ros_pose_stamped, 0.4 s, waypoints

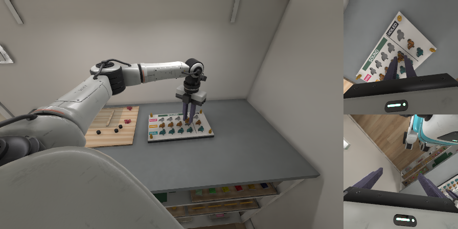R 293 -232 383, 0 0 -100, 0 100 0, 128. L 551 335 54, -1 0 -100, 13 -99 0, 23. Base. Head 43 39. Camera 133 58 486, 57 53 -63, 68 -73 0
right_pose: {position: {x: 0.2925, y: -0.2315, z: 0.3830}, orientation: {x: 0.001, y: 1.000, z: 0.000, w: 0.001}}
right_gripper: {position: 0.1280}
left_pose: {position: {x: 0.5505, y: 0.3348, z: 0.0545}, orientation: {x: -0.998, y: -0.065, z: 0.004, w: 0.000}}
left_gripper: {position: 0.0231}
base: {forward: 0.0000, left: 0.0000, turn_left: 0.000}
head: {pan: 0.750, tilt: 0.681}

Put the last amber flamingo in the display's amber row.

right_pose: {position: {x: 0.2925, y: -0.2314, z: 0.3831}, orientation: {x: 0.001, y: 1.000, z: 0.000, w: 0.000}}
left_pose: {position: {x: 0.5513, y: 0.3334, z: 0.0529}, orientation: {x: -0.998, y: -0.067, z: 0.003, w: 0.001}}
left_gripper: {position: 0.0000}
base: {forward: -0.0001, left: 0.0000, turn_left: 0.000}
